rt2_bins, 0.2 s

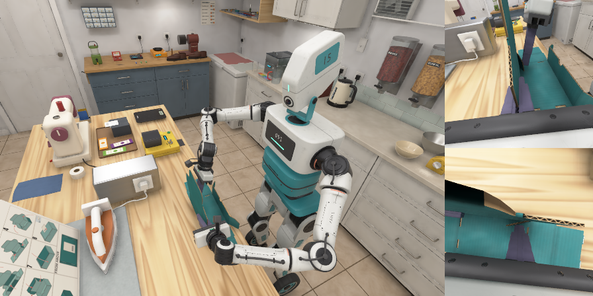R 504 -57 30, 27 15 -95, 1 -99 -15, 0. L 528 72 60, 2 -91 -42, -100 -2 -1, 3. Base. Camera 704 656 874, -33 -73 -59, -92 38 4

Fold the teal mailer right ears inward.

0 129 132 128 124 128 128 255 128 128 128 128 128 128 255 128 128 128
